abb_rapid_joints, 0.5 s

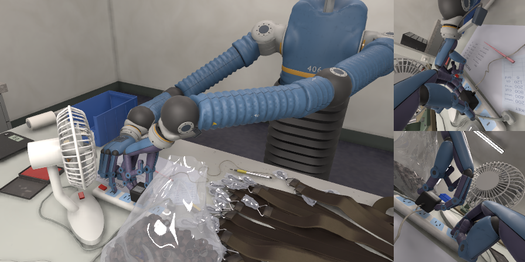R joints 54 41 -36 86 -149 38 -147, 987 -358 784, 54 17 -83, 84 1 55, 0, tips 22 47 90, 15 42 142, 6 35 80, -9 31 71. L joints 94 -13 -76 26 96 -61 -64, 987 -262 820, 27 4 -96, 2 100 4, 41, tips 14 -11 145, 23 -68 143, 6 -67 143, -9 -36 58. Torso joints 233. Camera 1455 145 1300, -78 -42 -46, -48 88 2
T_ROB_R: MoveAbsJ [53.7,41.0,-35.6,86.5,-149.4,38.2,-146.5], vmax, fine, tool0;
T_ROB_R: g_MoveTo 0.0;
T_ROB_R: Set_thumb [21.7,47.1,90.1];
T_ROB_R: Set_index [15.4,42.1,142.1];
T_ROB_R: Set_middle [6.3,34.6,80.4];
T_ROB_R: Set_ring [-8.9,31.0,71.1];
T_ROB_L: MoveAbsJ [93.6,-12.6,-76.1,26.3,96.1,-60.6,-64.0], vmax, fine, tool0;
T_ROB_L: g_MoveTo 40.9;
T_ROB_L: Set_thumb [14.1,-11.4,144.8];
T_ROB_L: Set_index [23.5,-67.6,142.8];
T_ROB_L: Set_middle [6.2,-66.9,142.9];
T_ROB_L: Set_ring [-8.8,-36.0,57.7];
Set_torso [233.2];

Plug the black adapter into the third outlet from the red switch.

T_ROB_R: MoveAbsJ [53.6,40.8,-35.8,85.9,-149.4,38.0,-146.7], vmax, fine, tool0;
T_ROB_R: Set_thumb [21.7,47.0,90.0];
T_ROB_R: Set_index [14.3,45.2,144.3];
T_ROB_R: Set_middle [6.1,34.4,80.9];
T_ROB_R: Set_ring [-8.9,31.0,71.0];
T_ROB_L: MoveAbsJ [92.6,-13.6,-75.3,23.9,96.2,-60.5,-66.6], vmax, fine, tool0;
T_ROB_L: g_MoveTo 25.9;
T_ROB_L: Set_thumb [17.1,-49.4,143.8];
T_ROB_L: Set_index [20.4,-45.2,134.4];
T_ROB_L: Set_middle [5.1,-44.7,133.2];
T_ROB_L: Set_ring [-8.8,-36.1,57.7];
